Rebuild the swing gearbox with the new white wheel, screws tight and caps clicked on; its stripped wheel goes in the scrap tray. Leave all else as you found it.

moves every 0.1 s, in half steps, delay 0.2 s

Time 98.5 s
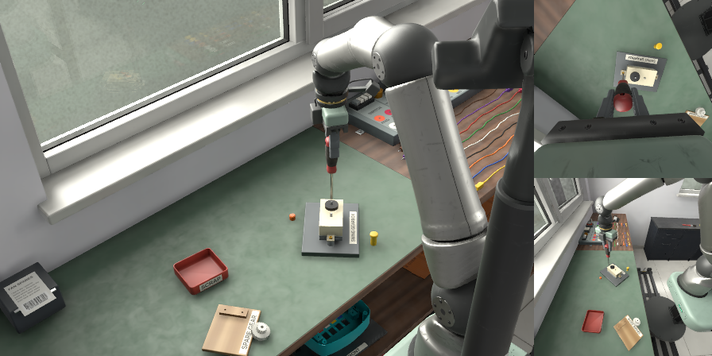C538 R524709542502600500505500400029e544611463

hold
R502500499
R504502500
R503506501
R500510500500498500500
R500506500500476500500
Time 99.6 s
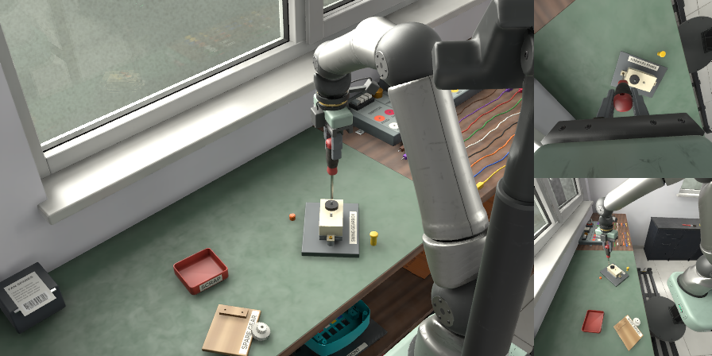C538 R524710543502600501557500418029e547610465

R500504500501386497500e530502509
R500504500501386497500
R502504499499384498500
R500504500499384498500
R502504499499386498500
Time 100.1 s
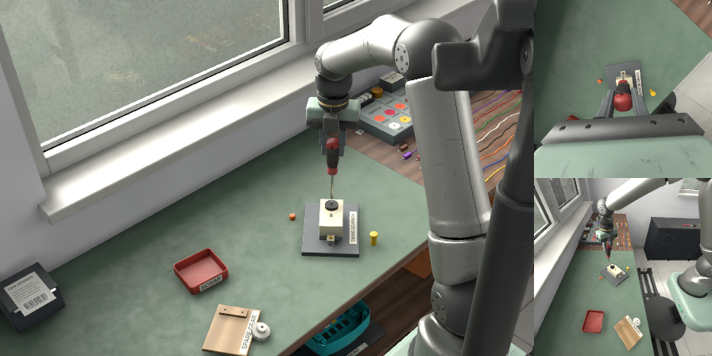C538 R524710542499600503599501513029e555610466

R502504499499386498500
R502504499501386497500
R502504499501386497500
R503504501501386497500
R503504501499386498500
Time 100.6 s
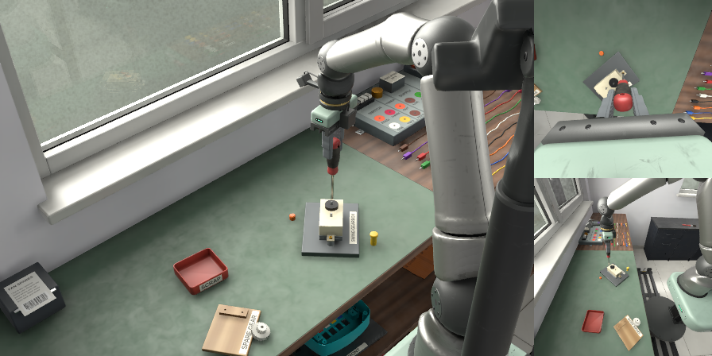C538 R524710542497600501544500590029e561611469

R503504501501386497500
R502504499501384497500e531512517
R502504499502386499500
R504504500500386500500
R503504501502386499500
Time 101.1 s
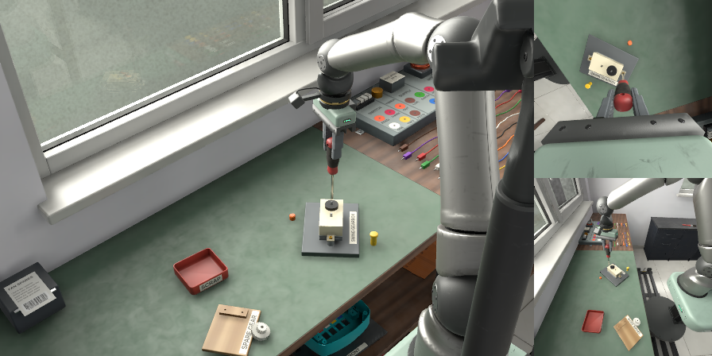C538 R524709542498600498441500581029e569614473

R503504501501388497500
R503504501502408499500
R503504501500434500500
R501504502502464499500
hold
